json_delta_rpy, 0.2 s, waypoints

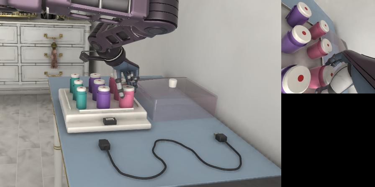R 501 -222 87, 2 -27 -96, 100 3 1, 53, tips 13 5 105, 20 71 106, 5 70 105, -8 34 48, -18 34 44. Base. Camera -449 -709 418, 87 40 -30, 44 -90 7

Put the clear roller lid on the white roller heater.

{"arm": {"position": {"x": 5.5, "y": -2.1, "z": 30.3}, "rotation": {"roll": 1.0, "pitch": -0.2, "yaw": -1.0}, "grip": 0.69, "thumb": {"thumb_x": 0.0, "thumb_y": 0.1, "thumb_z": -0.1}, "index": {"index_x": -0.1, "index_y": 2.3, "index_z": -0.1}, "middle": {"middle_x": 0.0, "middle_y": 3.3, "middle_z": 0.0}, "ring": {"ring_x": 0.0, "ring_y": 0.0, "ring_z": 6.0}, "little": {"little_x": 1.0, "little_y": -1.0, "little_z": 5.0}}, "base": {"forward": 0.0, "left": -0.1, "turn_left": 0.0}}
